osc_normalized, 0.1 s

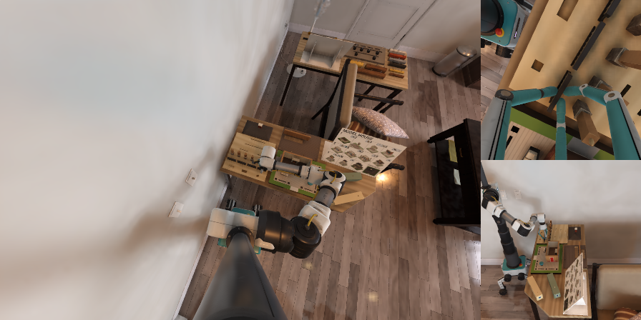R 442 -82 34, 0 0 -100, 99 -14 0, 11, tips 0 -13 199, 9 6 199, -10 6 198. Base. Camera 31 4 1213, 35 7 -93, 20 -98 0

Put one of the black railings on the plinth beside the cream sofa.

[-0.002, -0.001, 0.005, 0.000, 0.000, 0.000, 1.00, 0.000, 0.033, -0.010, -0.035, -0.018, -0.018, 0.034, -0.017, -0.018, 0.000, 0.000, 0.000]
